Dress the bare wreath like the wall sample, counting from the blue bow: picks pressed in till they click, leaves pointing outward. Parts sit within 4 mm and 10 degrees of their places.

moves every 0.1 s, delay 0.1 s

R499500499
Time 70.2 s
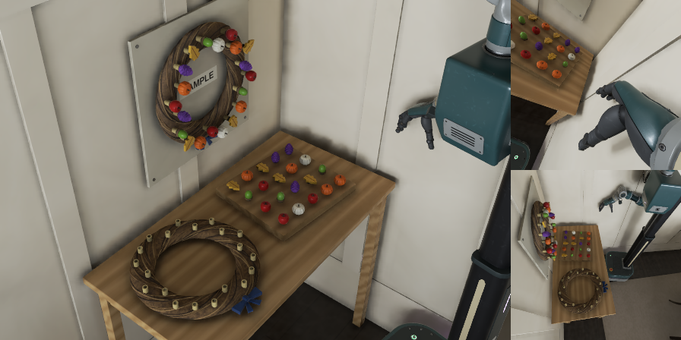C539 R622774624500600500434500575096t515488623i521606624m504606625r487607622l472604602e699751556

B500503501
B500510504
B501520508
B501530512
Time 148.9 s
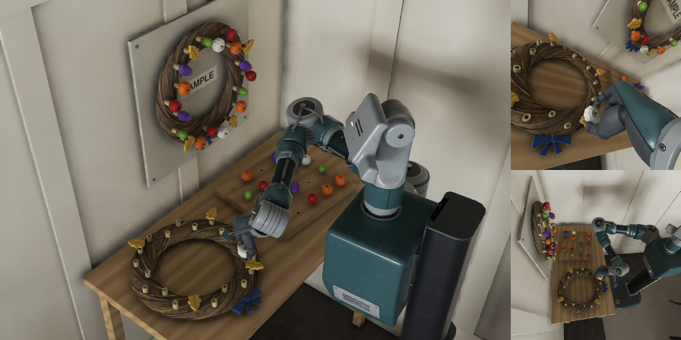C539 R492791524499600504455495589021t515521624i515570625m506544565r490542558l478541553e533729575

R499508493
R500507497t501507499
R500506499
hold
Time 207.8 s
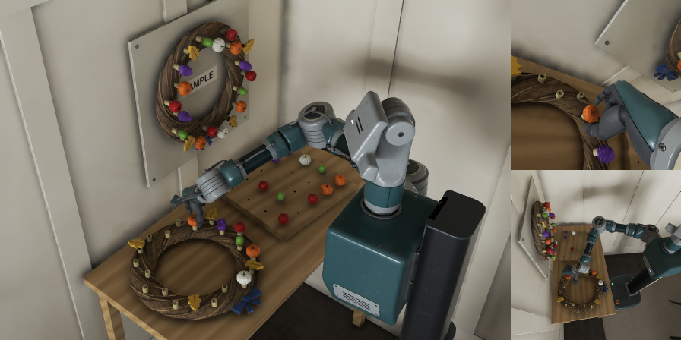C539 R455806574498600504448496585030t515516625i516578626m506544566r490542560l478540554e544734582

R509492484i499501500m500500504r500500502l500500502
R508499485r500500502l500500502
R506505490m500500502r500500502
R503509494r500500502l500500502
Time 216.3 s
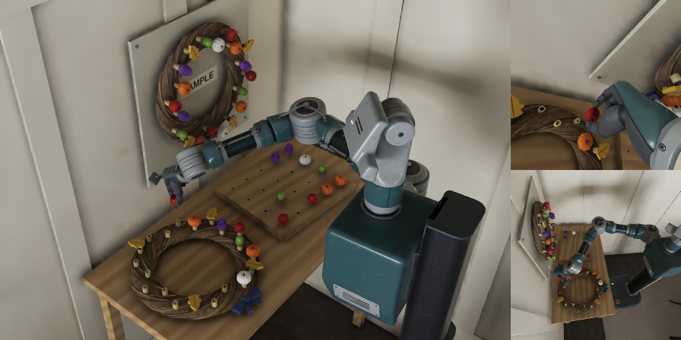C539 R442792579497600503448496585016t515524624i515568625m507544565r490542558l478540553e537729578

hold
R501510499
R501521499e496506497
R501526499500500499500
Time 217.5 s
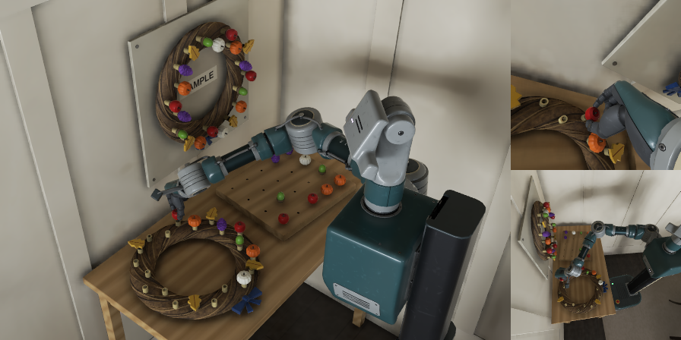C539 R442806579498600503448496585016t515524624i515568625m507544565r490542558l478540553e535735576

hold
R501503498t500503499i500497499
R500505498t500501500i500499500
R500505499t500499500i500501500
R500503499t500498500i500502500
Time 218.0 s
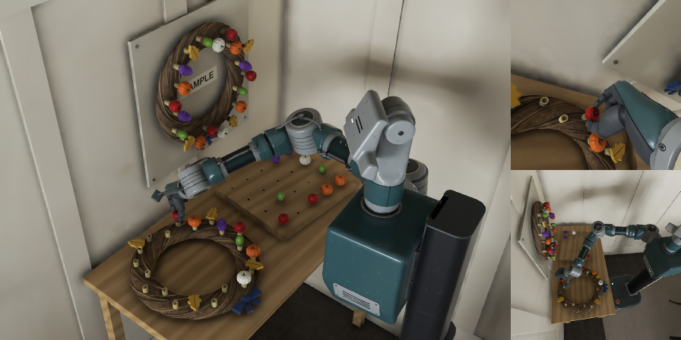C539 R442807579498600503448496585017t515524624i515568625m507544565r490542558l478540553e535736576

Rt500498500i500502500
R501498499t500497500i500503500
R501493497t500495500i500506500m500500503r500500502l500500502
R502488496t500495500i500506500m500500506r500499504l501498503
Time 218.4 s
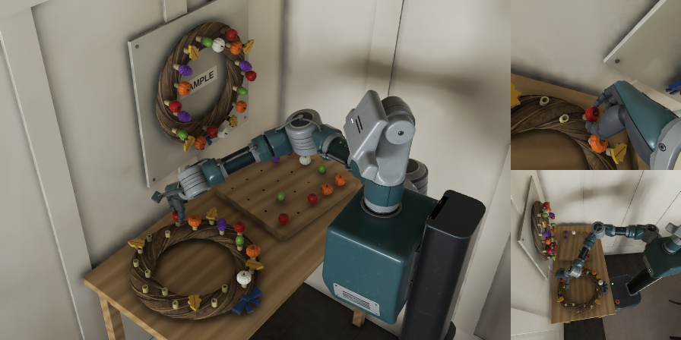C539 R442808579498600503448496585020t515522624i515571625m507544565r490542558l478540553e535736576

R505487492m500500506l501498503
R507488489m500500505r500500504l501498503
R508492486m500500504l500500502
R508498487r500500502
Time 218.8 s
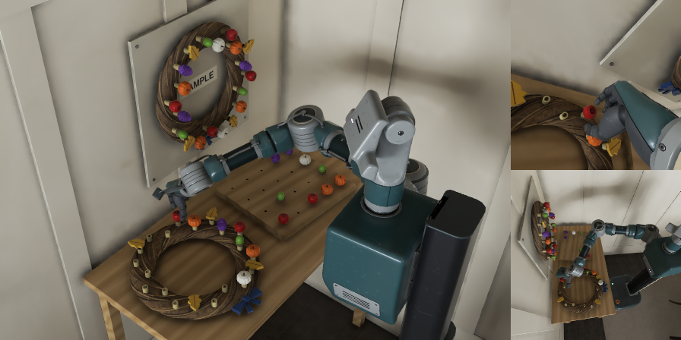C539 R444803576498600503448496585028t515517624i515576625m507544572r490541562l479538556e537734577

R506504490r500500502l500500501
R503508494l500500501
R501510497r500500502l500500501
R500510498l500501501
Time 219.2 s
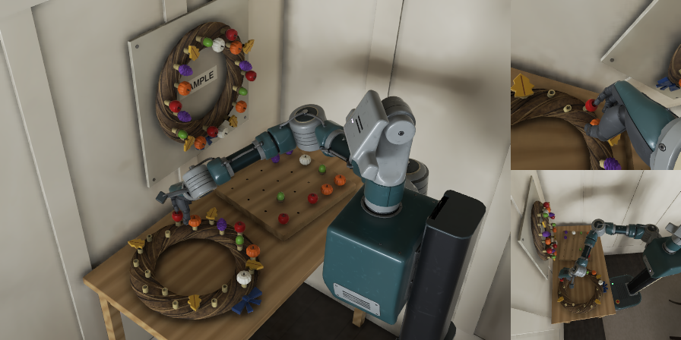C539 R446804573498600503448496585028t515517624i515577625m507544574r490541565l479538558e537734577

R501512498
R501513498
Ri501501501
R502512498499499498500
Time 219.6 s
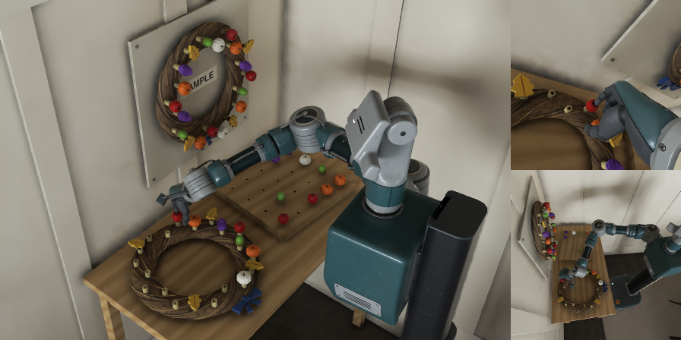C539 R446804573496600505448494585028t515517624i514576625m507544574r490541566l479539559e537735577

hold
Ri501502501
R502510498t500497500i501506501
R501499498i502507501
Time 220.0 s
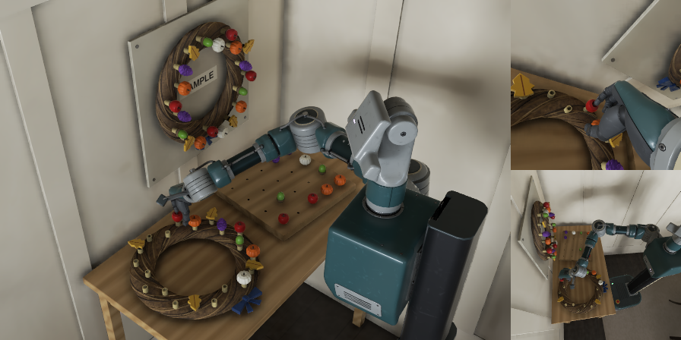C539 R446804573496600506448493585028t515517624i515575625m507544574r490541566l479539559e537735577

R502488500
R507483507i501506501
R517483514i499500500
R530489524i499498500e531488519
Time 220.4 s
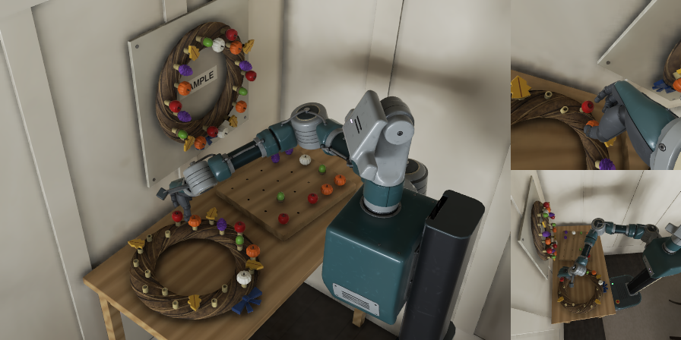C539 R448800575498600504447495585034t515514624i516583626m507544574r490541566l479539559e539733578

R540493533e540487522
R546496539
R547497540i500499500
R548498541
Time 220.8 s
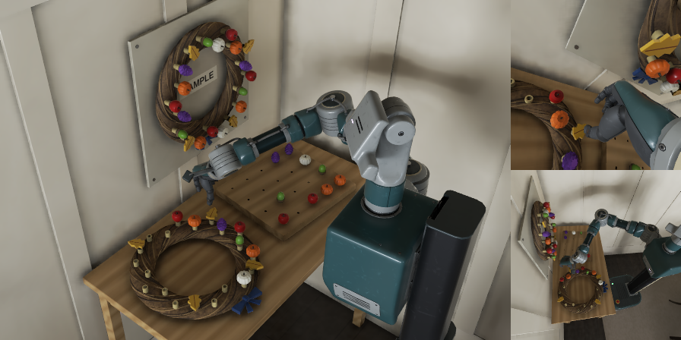C539 R465797590498600504448495585033t515514624i515581626m507544574r490541566l479539559e556729587

R548499541e555494512
R548500541e553493507
R548500541e551494504
R548500542e549494501
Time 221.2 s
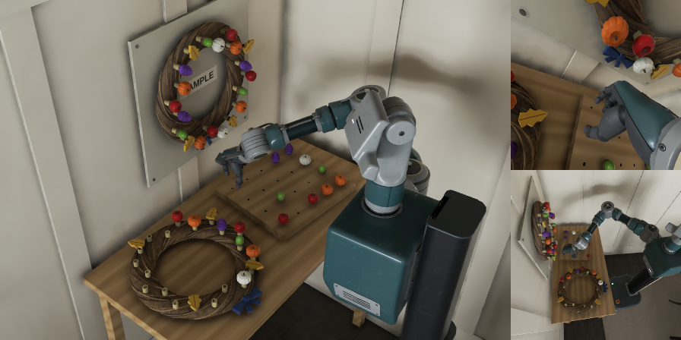C539 R485796608498600504447496585033t515514624i515580626m507544574r490541566l479539559e578728592

R548502542
R548501542500500501500
R548502541
R548502542
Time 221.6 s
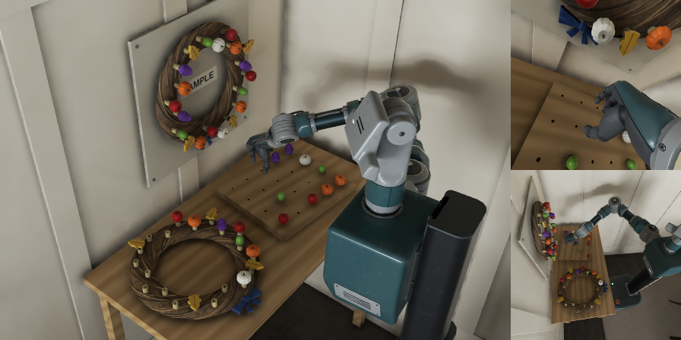C539 R506797626498600504447496585033t515514624i515580626m507544574r490541566l479539559e598727591

R548503542e531495493
R548504542e526496492
R547504541
R544506537
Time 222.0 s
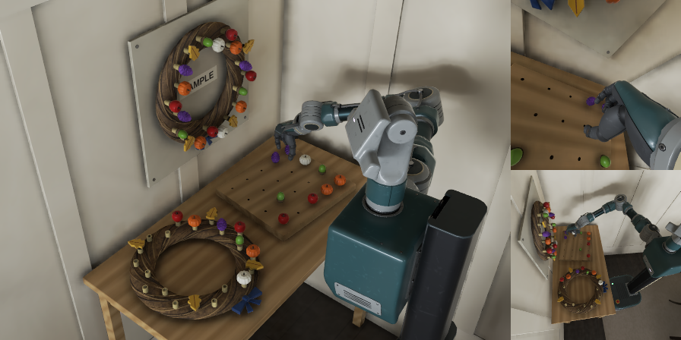C539 R526798644498600504447496585033t515514624i515580626m507544574r490541566l479539559e612726588

R537507532
R525509522
R514510512
R506510504
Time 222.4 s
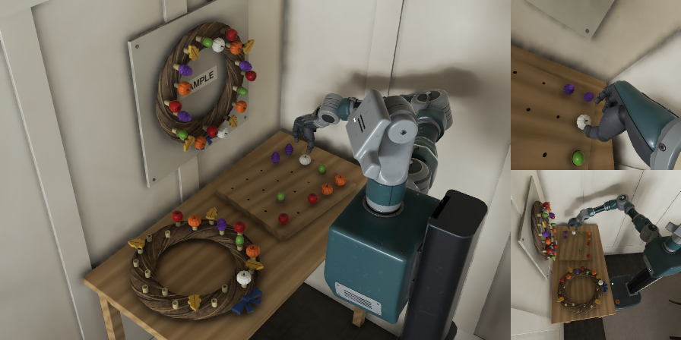C539 R540801656498600504447496585033t515514624i515580626m507544574r490541566l479539559e617727586

R502509499
R501507498
R500504498
hold
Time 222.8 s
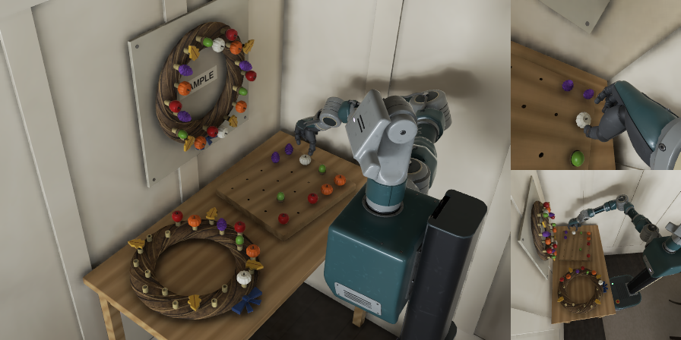C539 R541805657498600504447496585033t515514624i515580626m507544574r490541566l479539559e617727586

hold
hold
R502511497500501500500e500507500
R503521497
R503524497
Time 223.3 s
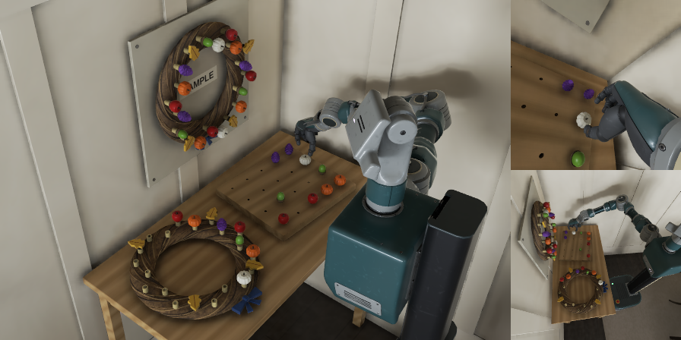C539 R541806657498600504448496585033t515514624i515580626m507544574r490541566l479539559e617728586

R502518498
R502514497
R501509498
hold
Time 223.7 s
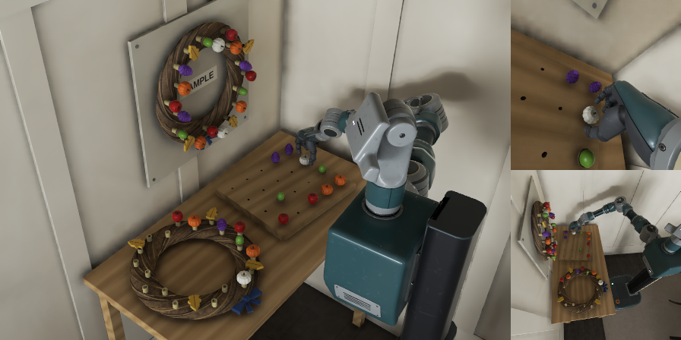C539 R542815657498600503448496585033t515514624i515580626m507544574r490541566l479539559e615731587

hold
R500500498
hold
Rt500503500i499497500
Rt500508500i499491500
Rt500502500i500498500
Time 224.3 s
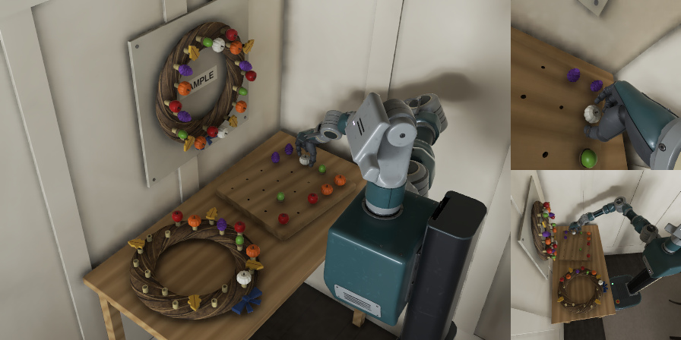C539 R542816656498600504448496585032t515514624i515579626m507544574r490541566l479539559e614731587

Rt500507499i501493499m500500498r500500498l500500499
Rt500502500i500494499m499500500r500499500l500500501
Rt500504500i500494500l500500501
Rt500499500i500499500m500500501
